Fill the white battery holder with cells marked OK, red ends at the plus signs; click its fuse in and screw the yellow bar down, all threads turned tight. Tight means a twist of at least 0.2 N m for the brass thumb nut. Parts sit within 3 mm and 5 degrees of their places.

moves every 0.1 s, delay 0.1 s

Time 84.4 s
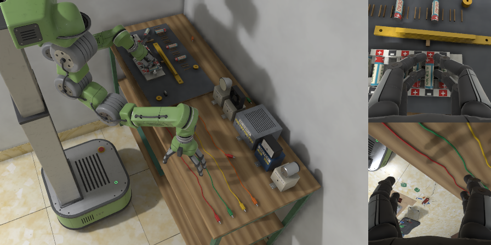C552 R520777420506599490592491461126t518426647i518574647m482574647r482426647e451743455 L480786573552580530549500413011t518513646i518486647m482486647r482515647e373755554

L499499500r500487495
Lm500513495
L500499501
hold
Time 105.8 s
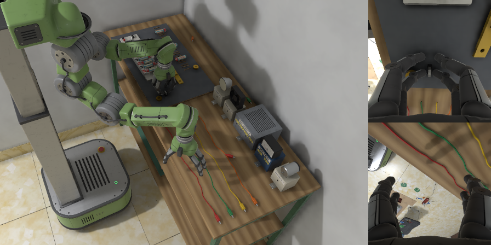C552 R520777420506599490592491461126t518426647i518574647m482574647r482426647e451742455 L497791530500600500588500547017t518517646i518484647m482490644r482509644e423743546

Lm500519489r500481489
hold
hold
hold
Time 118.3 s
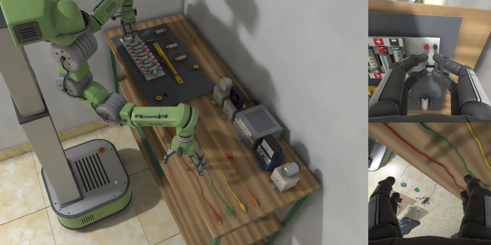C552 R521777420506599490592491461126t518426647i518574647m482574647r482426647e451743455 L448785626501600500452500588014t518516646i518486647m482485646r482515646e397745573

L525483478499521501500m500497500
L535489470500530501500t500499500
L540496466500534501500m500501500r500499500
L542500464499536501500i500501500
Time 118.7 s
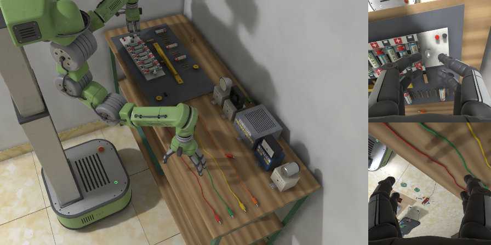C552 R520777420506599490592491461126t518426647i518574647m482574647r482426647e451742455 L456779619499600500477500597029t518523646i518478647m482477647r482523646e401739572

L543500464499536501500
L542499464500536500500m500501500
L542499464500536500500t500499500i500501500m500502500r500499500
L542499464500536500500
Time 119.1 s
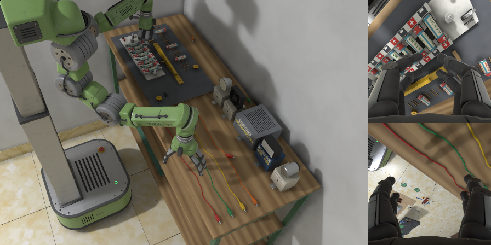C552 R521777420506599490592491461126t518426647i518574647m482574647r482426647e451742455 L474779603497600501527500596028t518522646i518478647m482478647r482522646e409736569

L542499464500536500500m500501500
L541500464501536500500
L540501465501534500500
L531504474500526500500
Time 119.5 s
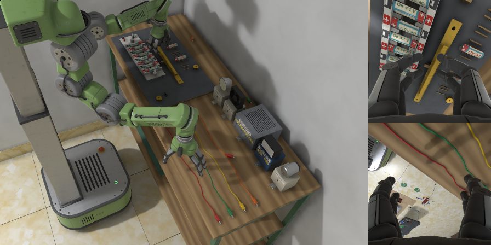C552 R520777420506599490592491461126t518426647i518574647m482574647r482426647e451742455 L491779588496600503572501570026t518521646i518479647m482479647r482522646e421732566

L520507483500518499500
L508506492500509499500
hold
L499499501
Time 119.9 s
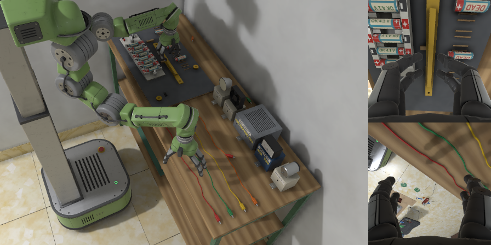C552 R521777420506599490592491461126t518426647i518574647m482574647r482426647e451743455 L501781579496600505588501547026t518521646i518479647m482479647r482522646e428731563

hold
hold
L499500500
hold
L498504501
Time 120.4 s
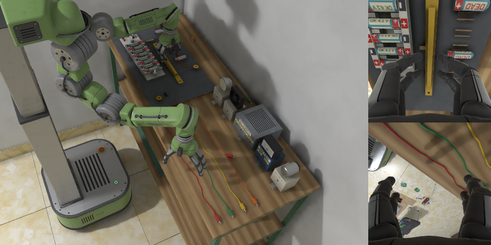C552 R521777420506599490592491461126t518426647i518574647m482574647r482426647e451742455 L501781579497600505588501547026t518521646i518479647m482479647r482522646e428731563

L498512502
L498519502
L498521502
L498516501
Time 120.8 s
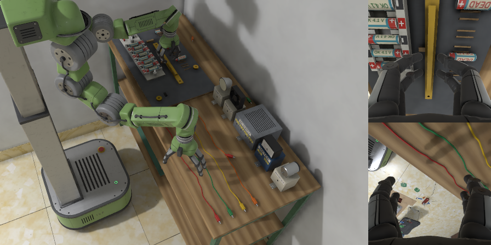C552 R520777420506599490592491461126t518426647i518574647m482574647r482426647e451742455 L501786580496600505588501547026t518521646i518479647m482479647r482521646e427733563

L499508500
L499501500
hold
hold
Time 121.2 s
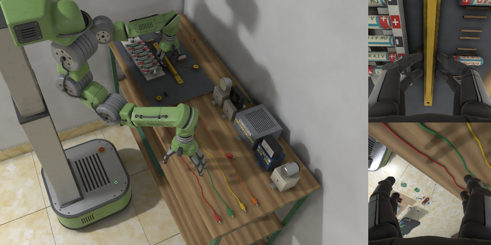C552 R521777420506599490592491461126t518426647i518574647m482574647r482426647e451742455 L501790580496600505588501547026t518521646i518479647m482479647r482521646e427735563

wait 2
L498500501
hold
L499499501
hold
Le499491500
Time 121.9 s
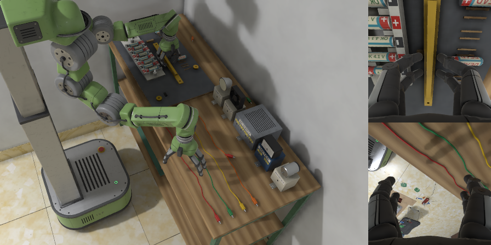C552 R520777420506599490592491461126t518426647i518574647m482574647r482426647e451742455 L501790580497600505588501547026t518521646i518479647m482479647r482521646e427735563

hold
hold
Lt500498500i500503500m500503500r500498500
Lt500492500i500509500m500508500r500493500
L498499500t500496500i500503500m500502500r500497500
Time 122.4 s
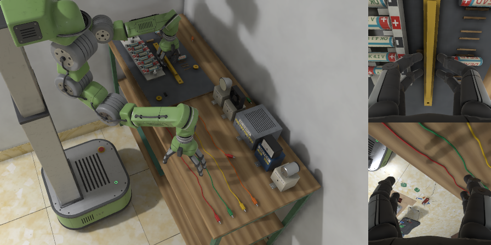C552 R520777420506599490592491461126t518426647i518574647m482574647r482426647e451742455 L501790580497600505588501547026t518521646i518479647m482479647r482521646e427734563

Lt500494498i500510497m500510497r500491498
Lt500499500i500502500m500502500r500499500
Lt500496500i500504500m500504500r500496500
Lt500501500i500500501m500499500r500500501
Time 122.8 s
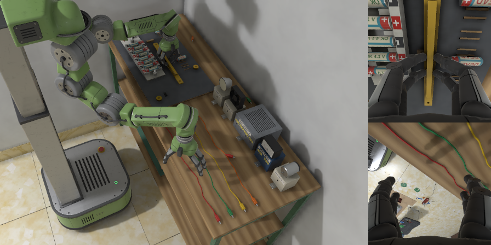C552 R520777420506599490592491461126t518426647i518574647m482574647r482426647e451742455 L501790580497600505588501547011t518514646i518487646m482487645r482515645e427734563

Lt500491496i500514494m500513494r500486495
Lt500484492i500525487m500524488r500476488
Lt500479490i500531482m500530484r500470483
Lr500470483
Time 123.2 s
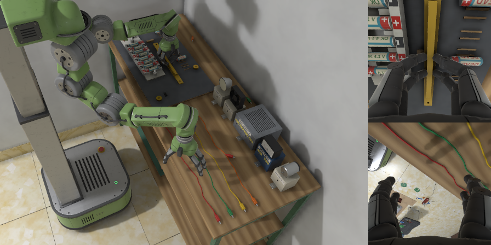C552 R520777420506599490592491461126t518426647i518574647m482574647r482426647e451742455 L501790580497600505588501547009t518512645i518487646m482489645r482514646e427734563

Lt500481490m500527485
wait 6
L499491500
L498482500
L496473501
L490470502
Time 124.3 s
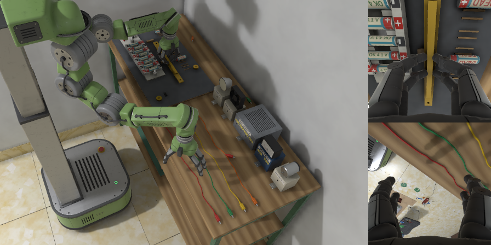C552 R521777420506599490592491461126t518426647i518574647m482574647r482426647e451742455 L501786580497600505588501547008t518512645i518487646m482490645r482514646e427733563

L477474506499500499500
L463483509498499499500
L455492511498499499500
L453497511498500499500
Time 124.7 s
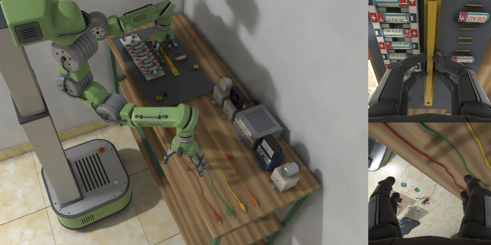C552 R521777420506599490592491461126t518426647i518574647m482574647r482426647e451742455 L493777582498600504588500547008t518512645i518487646m482490645r482514646e420731563

L452501511498500500500
L454503511497499500500
L465506508
L477508505
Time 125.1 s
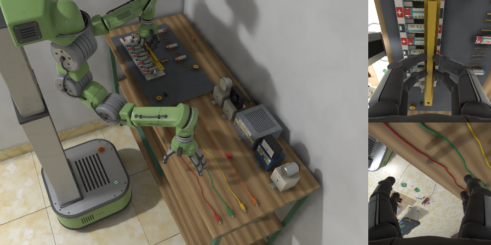C552 R520777420506599490592491461126t518426647i518574647m482574647r482426647e451742455 L476776586500600501588499548008t518512645i518487646m482490645r482514646e403733562

L489506503
hold
hold
hold
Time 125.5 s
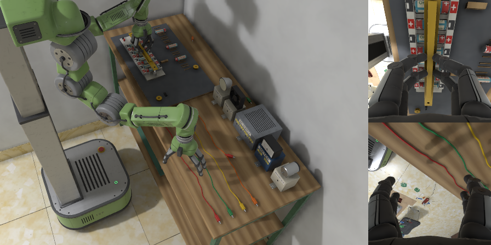C552 R520777420506599490592491461126t518426647i518574647m482574647r482426647e451742455 L468779588500600500588500548008t518512645i518487646m482490645r482514646e399735562

L499503500
L498506500
L499508500
L499509500
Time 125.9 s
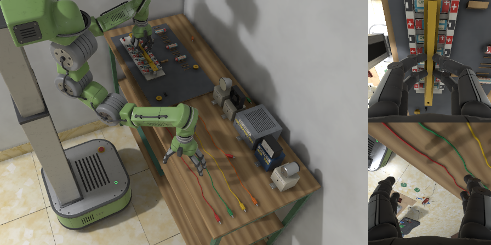C552 R520777420506599490592491461126t518426647i518574647m482574647r482426647e451743455 L468780588499600500588501548008t518512645i518487646m482490645r482514646e399736562

L499509500
L499509500
L499507500500500499500
L499505500
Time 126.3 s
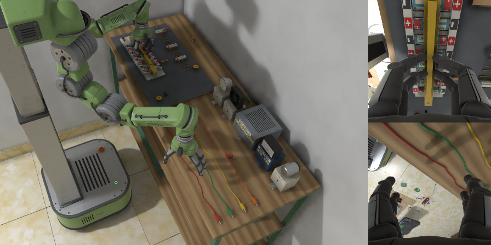C552 R520777420506599490592491461126t518426647i518574647m482574647r482426647e451742455 L468784588499600500588501548008t518512645i518487646m482490645r482514646e398738562

L498502500
hold
hold
hold
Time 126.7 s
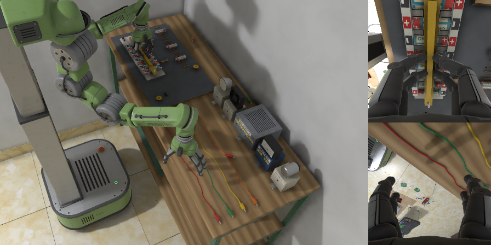C552 R520777420506599490592491461126t518426647i518574647m482574647r482426647e451742455 L468785588500600500588500548008t518512645i518487646m482490645r482514646e398739561

L499500500t500490496i500517493m500514494r500484493
Lt500499500i500501500m500501500r500499500
Lt500501500i500499500m500499500r500501500
Lt500502500i500498500m500499500r500502500
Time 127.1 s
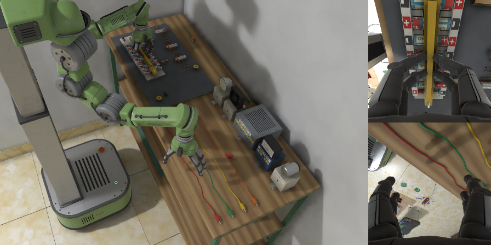C552 R520777420506599490592491461126t518426647i518574647m482574647r482426647e451742455 L469785588500600500588500548009t518512645i518487646m482489645r482514646e398739561

Li500497500m500498500r500503500
Lt500502500i500496500m500497500r500504500
Lt500509500i500490500m500489500r500509500
Lt500513501i500487500m500482501r500511500
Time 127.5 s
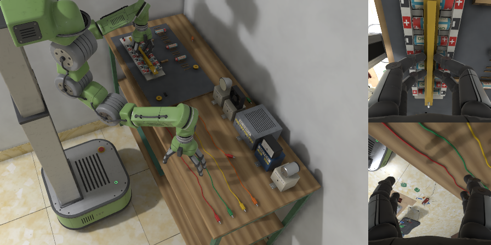C552 R520777420506599490592491461126t518426647i518574647m482574647r482426647e451743455 L469786588500600500588500548014t518515646i518485647m482487645r482517646e398739561

Lm500486501
Lm500493501
hold
Lt500501500
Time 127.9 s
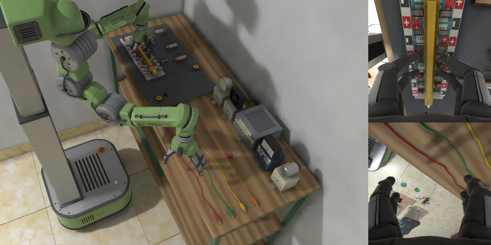C552 R520777420506599490592491461126t518426647i518574647m482574647r482426647e451742455 L469786588500600500588500548039t518527647i518472647m482472646r482527646e398739561

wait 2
L499499501
L499497501
L499493500
L499487500
L510486499503508501500
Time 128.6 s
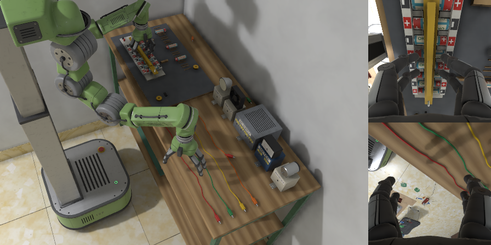C552 R520777420506599490592491461126t518426647i518574647m482574647r482426647e451742455 L469784588500600500588500548040t518528647i518472647m482472646r482528646e398738561

L531491497509522504500
L549495494514533505500
L557497493517538504500
L557497491518540501500
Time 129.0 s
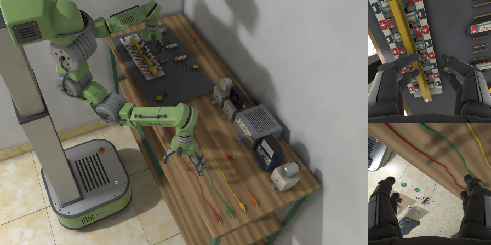C552 R520777420506599490592491461126t518426647i518574647m482574647r482426647e451743455 L482780587497599514598500517040t518528647i518472647m482472646r482528646e408734562

L556497490518541498500
L554497490517541495500
Re501501500 L553497490516541493500e510500490
L553498490515541490500e504504492
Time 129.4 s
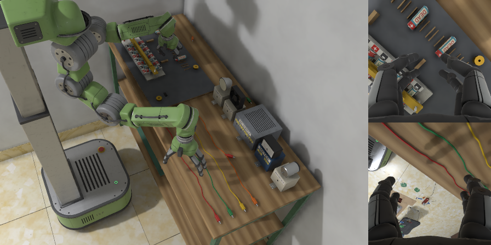C552 R521777420506599490592491461126t518426647i518574647m482574647r482426647e451743455 L506780583514593535592501461040t518528647i518472647m482472646r482528646e420732557

L551498490514540488500e499509495
L549500491512539487500
L548499491510539485500
L540502493508534486500
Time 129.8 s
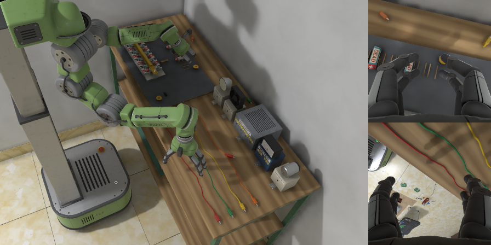C552 R521777420506599490592491461126t518426647i518574647m482574647r482426647e451743455 L528779578547582534558501418040t518528647i518472647m482472646r482528646e422734555

L527507496505524489500
L514507499502514492500
L505505500
hold
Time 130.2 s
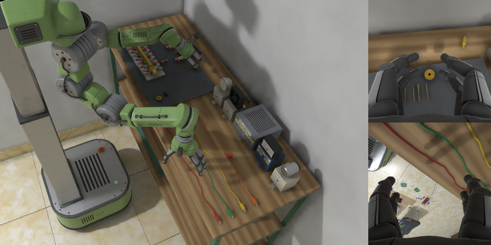C552 R520777420506599490592491461126t518426647i518574647m482574647r482426647e451743455 L539781575565573522532501405040t518528647i518472647m482472646r482528646e421738557

hold
hold
L497508500
L496516500
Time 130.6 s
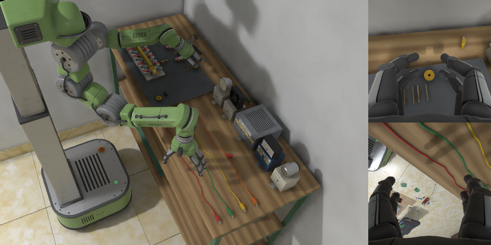C552 R520777420506599490592491461126t518426647i518574647m482574647r482426647e451743455 L540781575566572521531500405040t518528647i518472647m482472646r482528646e421739557

L496521500
L498518500
L498512500
hold
